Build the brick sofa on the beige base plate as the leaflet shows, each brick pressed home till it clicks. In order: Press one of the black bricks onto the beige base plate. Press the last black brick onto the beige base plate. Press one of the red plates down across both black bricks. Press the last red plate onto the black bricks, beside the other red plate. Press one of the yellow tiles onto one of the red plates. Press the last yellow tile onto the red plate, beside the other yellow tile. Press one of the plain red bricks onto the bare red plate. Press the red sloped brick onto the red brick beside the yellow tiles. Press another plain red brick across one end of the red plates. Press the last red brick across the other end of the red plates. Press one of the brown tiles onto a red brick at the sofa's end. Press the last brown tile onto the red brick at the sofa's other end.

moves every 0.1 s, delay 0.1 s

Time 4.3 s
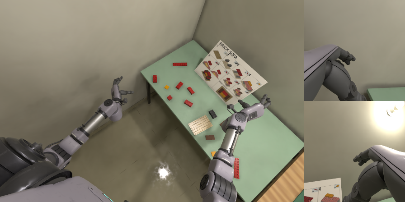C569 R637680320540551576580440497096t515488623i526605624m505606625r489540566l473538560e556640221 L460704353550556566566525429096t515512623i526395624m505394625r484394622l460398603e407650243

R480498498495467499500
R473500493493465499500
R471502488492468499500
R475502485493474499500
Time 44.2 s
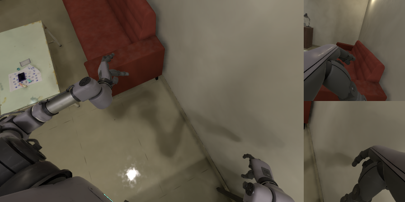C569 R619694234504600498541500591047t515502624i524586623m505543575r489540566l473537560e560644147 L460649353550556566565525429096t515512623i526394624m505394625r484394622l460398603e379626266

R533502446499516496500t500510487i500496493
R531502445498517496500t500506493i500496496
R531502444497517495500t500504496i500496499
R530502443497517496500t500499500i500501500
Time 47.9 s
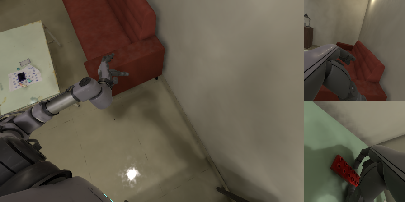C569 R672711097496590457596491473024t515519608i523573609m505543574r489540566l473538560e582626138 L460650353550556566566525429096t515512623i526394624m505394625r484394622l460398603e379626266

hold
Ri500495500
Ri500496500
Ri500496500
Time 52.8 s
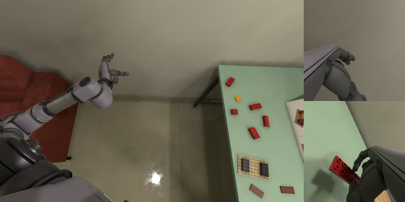C569 R664697139514590460599491513015t515525608i523565610m505544568r488541560l473539555e583605119 L460650353550556566566525429096t515512623i526394624m505394625r484394622l460398603e379626264

B490510460
B492508468
R500500501 B494506475
B496504483
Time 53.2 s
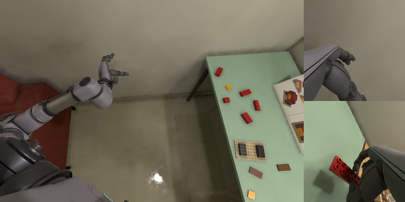C569 R664698139514590460599491513015t515525608i523565610m505544568r488541560l473539555e582605118 L459649353550556566566525429096t515512623i526394624m505394625r484394622l460398603e379626265

B498502492
hold
hold
hold
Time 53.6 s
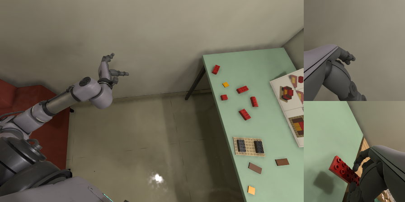C569 R664697139514590459599491513015t515525608i523565610m505544568r488541560l473539555e580605117 L460649353550556566566525429096t515512623i526394624m505394625r484394622l460398603e379626266

hold
R498499511500497500500
R495498524500493500500
R491497540500489500500
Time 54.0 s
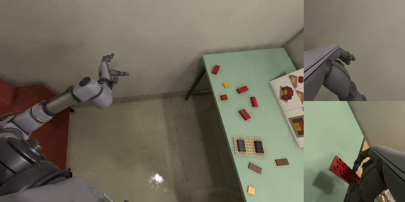C569 R663697142515590460598491517015t515525608i523565610m505544568r488541560l473539555e580605117 L460649353550556566566525429096t515512623i526394624m505394625r484394622l460398603e379626266

R488497552501486500500
R487497561501483500500
R486496565501481500500
R486496566501481500500
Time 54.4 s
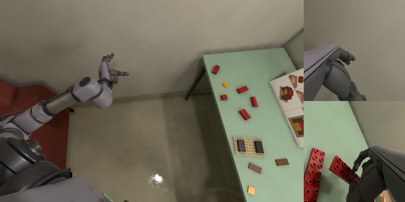C569 R658696165523590464592491537015t515525608i523565610m505544568r488541560l473539555e577612119 L460649353550556566566525429096t515512623i526394624m505394625r484394622l460398603e379626266

R486497565501481500500
R486497566501481501500
R486497566501482501500
R487497567501481500500
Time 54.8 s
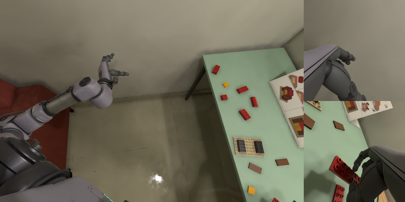C569 R652694193531591473579491561015t515525608i523565610m505544568r488541560l473539555e570628128 L460649353550556566566525429096t515512623i526394624m505394625r484394622l460398603e379626266

R487498565501481500500
R487498564501481500500
R487499564501481501500
R487500565501481501500
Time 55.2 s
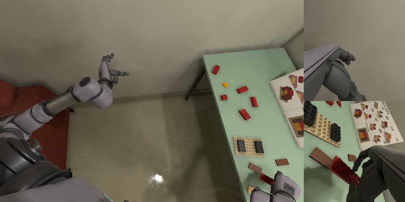C569 R647693222537591484559490580015t515525608i523565610m505544568r488541560l473539555e563643146 L460649353550556566566525429096t515512623i526394624m505394625r484394622l460398603e379626266

R487500565500481500500i500496498
R487502565500481500500t500503499i500495498
R487504562501482501500m500500499r500501499l500500499
R489506552501485501500t500504499m500500498l500501498
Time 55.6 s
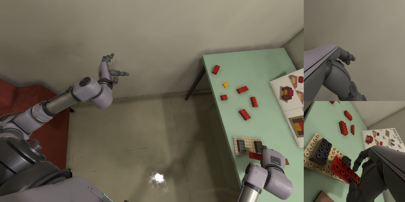C569 R641694250540592495535490593015t515525608i523565610m505544568r488541560l473539555e559651169 L460649353550556566566525429096t515512623i526394624m505394625r484394622l460398603e379626266

R492509539500488500500r500501498
R495512523500493500500m500500498
R498513510t501503499
R500509501i500496498
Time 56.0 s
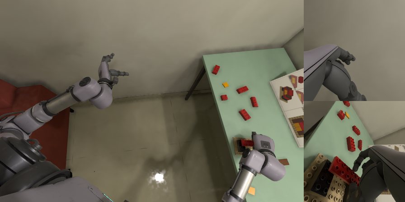C568 R638698265539592501521490597015t514525609i523565610m505544565r488542558l472539553e558651184 L460649353550556566566525429096t515512623i526394624m505394625r484394622l460398603e379626266

Rt501502499m500500501r500500501l500500501
R500500500m500500502r500499502
Rl500499501
R500500500i500497499m500500502l500499501
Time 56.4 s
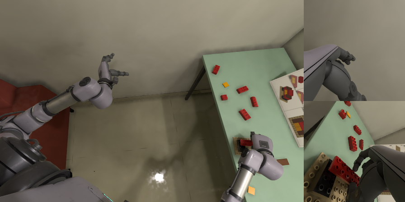C569 R638700265539592501521490597015t515525609i523565610m505544566r488541559l472539553e558651185 L460649353550556566566525429096t515512623i526394624m505394625r484394622l460398603e379626266

R500502500500499500500
R500504500
R501504500
R500504500
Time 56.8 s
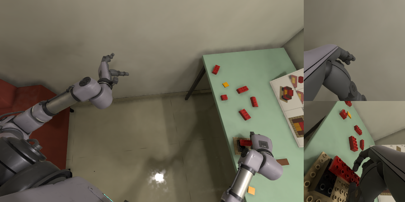C569 R638701265539592501520490597015t515525609i523565610m505544568r488541560l473539554e558651185 L460649353550556566566525429096t515512623i526394624m505394625r484394622l460398603e379626266

R500504500
R500503500
R500502500
R499502500
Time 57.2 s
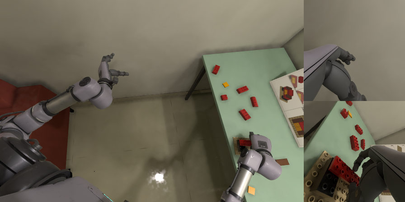C569 R638702265539592501520490597015t515525609i523565610m505544568r488541560l473539554e558651185 L460649353550556566566525429096t515512623i526394624m505394625r484394622l460398603e379626266

R499502500
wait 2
Rt500501499i500498499
Rt500500501i500499500
R500500499t500499500i500501500
R500499499
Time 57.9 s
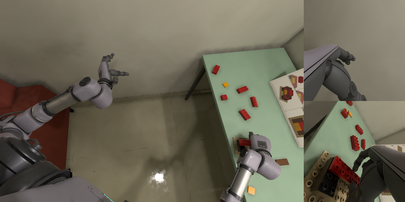C569 R638703265539592501520490597015t515525609i523565610m505544568r488541560l473539554e558651186 L460649353550556566566525429096t515512623i526394624m505394625r484394622l460398603e379626266

R500494498t500498500i500502500
R500489497t500498500i500502500
R501491490t500495500i500506500m500500502r500500502l500500501
R502497484t501495500i501507500m500499504r500499504l500499503
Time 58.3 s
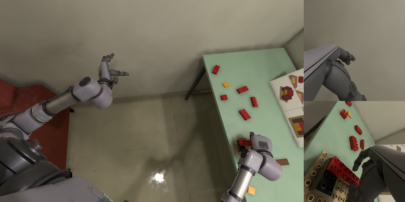C569 R638700264539592501520490597018t515523609i523567610m505544568r488541560l473539554e558651184 L460649353550556566566525429096t515512623i526394624m505394625r484394622l460398603e379626266

R502502483t501497500m500499505r500499504l500499504
R502503488r500499504
Rm500500502l500500502
hold
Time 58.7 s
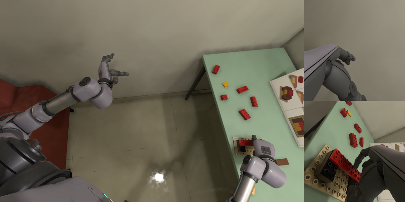C569 R638700258539592501520490597025t515519609i523574610m505543573r489540564l473538558e559651178 L460649353550556566566525429096t515512623i526394624m505394625r484394622l460398603e379626266

R500500500m500500501l500500501
hold
R500501500
R498508499
R496516497
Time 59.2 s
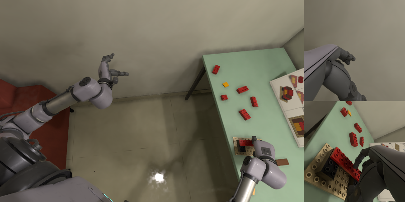C569 R639701258540592501520490597025t515519609i523574610m505543574r489540566l473538559e559651178 L460649353550556566566525429096t515512623i526394624m505394625r484394622l460398603e379626266

R495516496
R495515495
R493516495
R492518494i500501503
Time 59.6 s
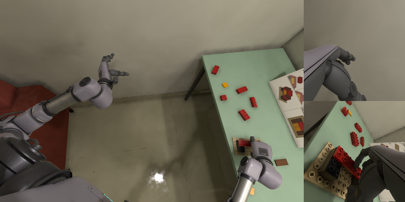C568 R638704258540591503520488597025t515519609i523573607m505543574r489540566l473538559e557652177 L460650353550556566566525429096t515512623i526394624m505394625r484394622l460398603e379626266

R492519493i500501504
R491520493
Ri500501506
Ri500502506
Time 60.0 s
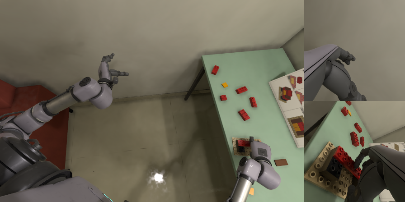C568 R638704258541591504520486597024t516519609i523573606m505543574r489540566l473538559e557652177 L460650353550556566566525429096t515512623i526394624m505394625r484394622l460398603e378626266

hold
Ri500503507
R492516493
R495501496498500501500i500504508
R499486499500500500500
R502479501
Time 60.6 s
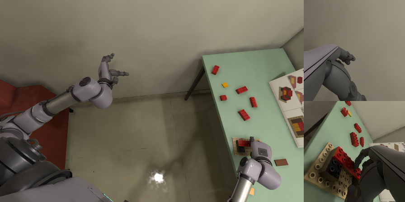C568 R638703258540592504521486597024t516519609i523573610m505543574r489540566l473538559e557652176 L460650353550556566566525429096t515512623i526394624m505394625r484394622l460398603e379626266

R504476503i500500499
R502486501i500498496
R499496499i500498496
Ri500499497
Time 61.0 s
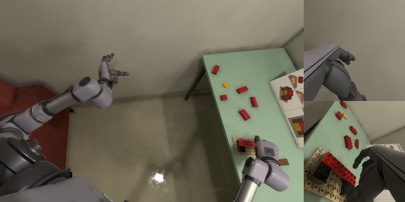C568 R639695258541591505520486597026t515519609i523575613m505543574r489540566l473538559e559651175 L460649353550556566566525429096t515512623i526394624m505394625r484394622l460398603e379626266

hold
hold
hold
B497497496
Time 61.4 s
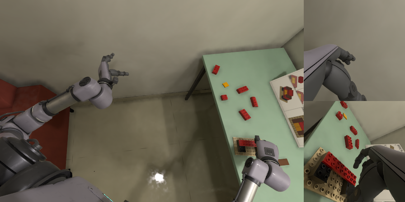C569 R638695258541591504520486597025t516519609i523574610m505543574r489540566l473538559e559651175 L460649353550556566566525429096t515512623i526394624m505394625r484394622l460398603e379626266

B488489485
B476478471
B467469460
B463466455
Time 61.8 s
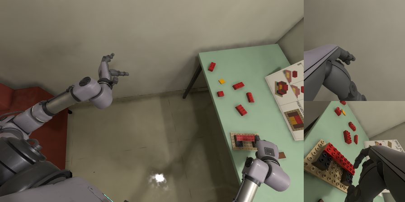C568 R638695259540591505520486597025t516519609i523574610m505543574r489540566l473538559e559651175 L459649353550556566565526429096t515512623i526394624m505394625r484394622l460398603e379626266

B465469458
B474476468
B486487482
hold
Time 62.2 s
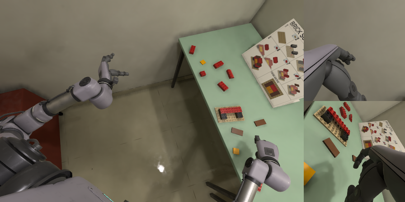C569 R639695258540591504520486597025t516519609i523574610m505543574r489540566l473538559e559651175 L460650352550556566566525429096t515512623i526394624m505394625r484394622l460398603e379626267

hold
hold
hold
hold
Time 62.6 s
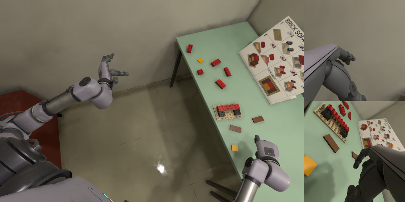C568 R638695259540591505520486597025t516519609i523574610m505543574r489540566l473538559e559651175 L459649353550556566566525429096t515512623i526394624m505394625r484394622l460398603e379626266

hold
R500500500500499500500
R501501494500494500500
R502501487499488500500
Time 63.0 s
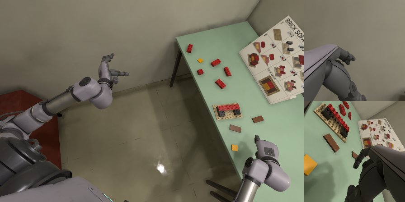C569 R638695258540591505520486597025t516519609i523574610m505543574r489540566l473538559e559651175 L460649353550556566566525429096t515512623i526394624m505394625r484394622l460398603e379626266

R504501478498479500500
R506502472498471501500
R507503467498466501500
R507502465498464501500
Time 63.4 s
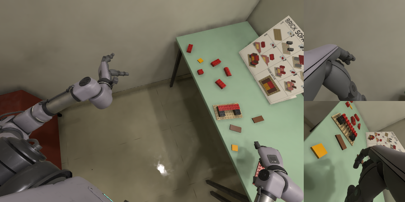C569 R640696250538592514491489599025t516519609i523574610m505543574r489540566l473538559e570645163 L459649353550556566566525429096t515512623i526394624m505394625r484394622l460398603e379626266

R507502465498463500500
R508501466499464500500
R507501470499468501500
R505501476499474501500
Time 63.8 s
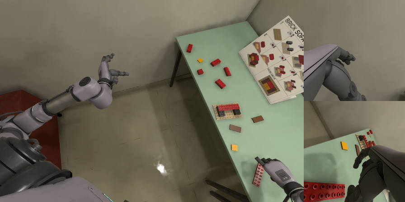C569 R643697237528592528443492582025t516519609i523574610m505543574r489540566l473538559e585632155 L460649353550556566566525429096t515512623i526394624m505394625r484394622l460398603e379626266

R503501483499481500500
R502501489499488500500
R501501494499494501500
hold
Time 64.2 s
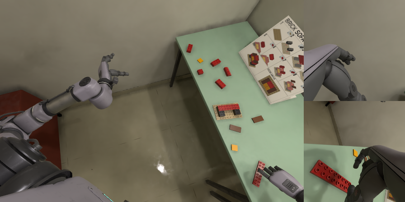C569 R644697229519592534422493562025t516519609i523574610m505543574r489540566l473538559e591629160 L460649353550556566566525429096t515512623i526394624m505394625r484394622l460398603e379626266

hold
hold
hold
R498510500500500499500
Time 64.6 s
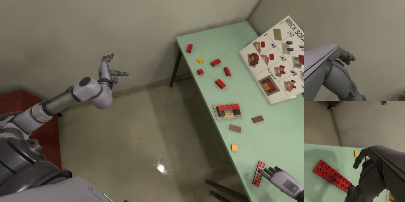C569 R644698228517592534421492561025t516519609i523574610m505543574r489540566l473538559e591629161 L460649353550556566566525429096t515512623i526394624m505394625r484394622l460398603e379626266

R497521499500499499500
R497527498
R498526499
R499520500
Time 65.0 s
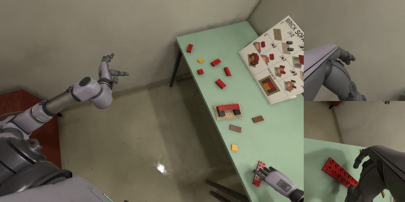C569 R643706228517592535420493560025t516519609i523574610m505543574r489540566l473538559e590631165 L459649353550556566566525429096t515512623i526394624m505394625r484394622l460398603e379626266

R500514500
R500507500
hold
hold
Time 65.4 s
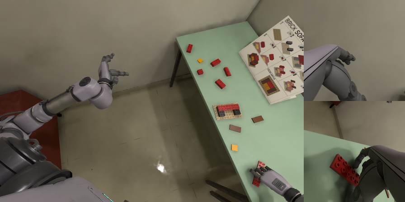C569 R643711228518592535420493560024t515520608i523575610m505543574r489540566l473538559e590632170 L460649353550556566566525429096t515512623i526394624m505394625r484394622l460398603e379626266

Rt500501500i500498500
Rt500505500i500495500
hold
Ri499495500
Ri499495500
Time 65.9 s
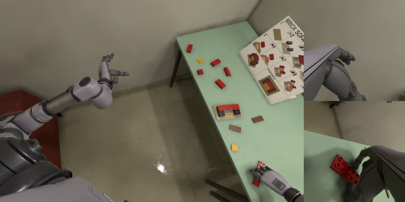C569 R643711228518592535420493560019t515523608i523571609m505543574r489540566l473538559e590632170 L460649353550556566566525429096t515512623i526394624m505394625r484394622l460398603e379626266

hold
Rt500501500i499496500
Rt500498500i500499500
Rt501501499i500498499m500500498r500501498l500500498
Rt501502499i500498499m500500497r500500497
R500500499t501504500i500497500m500500497r500500497l500500497
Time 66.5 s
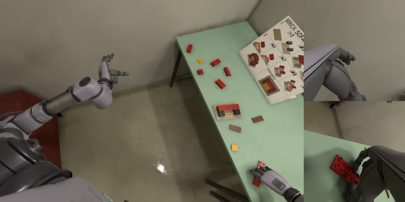C569 R643711228518592534420493560016t515524607i523567609m505543573r489540565l473538558e590632170 L460649353550556566566525429096t515512623i526394624m505394625r484394622l460398603e379626266

R500495500i500497500m500500497r500500497
R500489500m500500497r500500497l500500498
R500483499t500502500m500500497l500500498
R500479499r500501498l500501498
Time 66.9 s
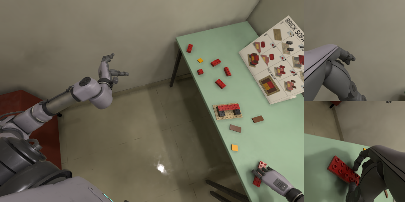C569 R643708228518592534420493560015t516525608i523566609m505543569r489540561l473538556e590632168 L460649353550556566566525429096t515512623i526394624m505394625r484394622l460398603e379626266

R500481500m500501499r500501500
R500486501t500503499i500497499l500501500
R500493501
R500497500
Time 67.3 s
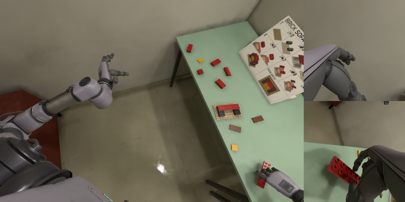C569 R643701228518592534420493560015t515525608i523566609m505544568r488541560l473539554e590630162 L460649353550556566566525429096t515512623i526394624m505394625r484394622l460398603e379626266

hold
hold
B501501500
B506507500
B515517500
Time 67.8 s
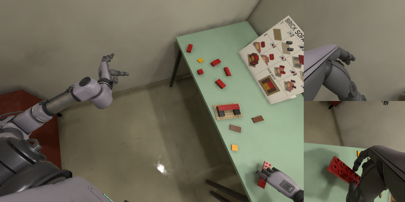C569 R643701228518592534420493560015t515525608i523566609m505544568r488541560l473539555e590630161 L460649353550556566566525429096t515512623i526394624m505394625r484394622l460398603e379626266

B524529500
B532538501
B537543501
B538544500
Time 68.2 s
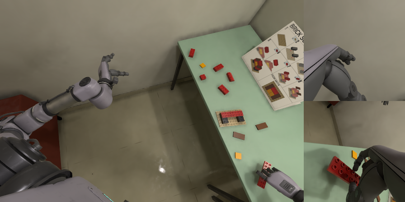C569 R643701228518592535420493560015t515525608i523566609m505544568r488541560l473539555e590630161 L460649353550556566566525429096t515512623i526394624m505394625r484394622l460398603e379626266

B535540500
B529533500
B519523500
R501500497 B508511500
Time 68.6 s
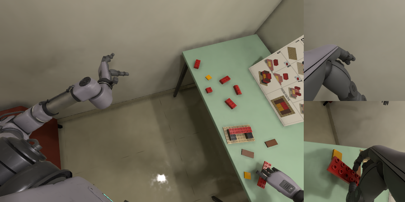C568 R643701228518592535420493560015t515525608i523566609m505544568r488541560l473539555e591630161 L459649353550556566566526429096t515512623i526394624m505394625r484394622l460398603e379626266

hold
hold
hold
hold
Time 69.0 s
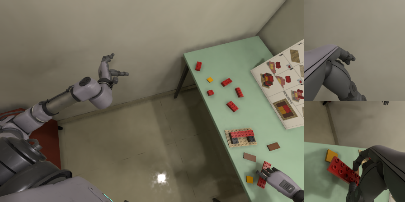C569 R643701228518592534420493560015t515525608i523566609m505544568r488541560l473539555e590630162 L460650353550556566566525429096t515512623i526394624m505394625r484394622l460398603e379626266

hold
hold
hold
hold
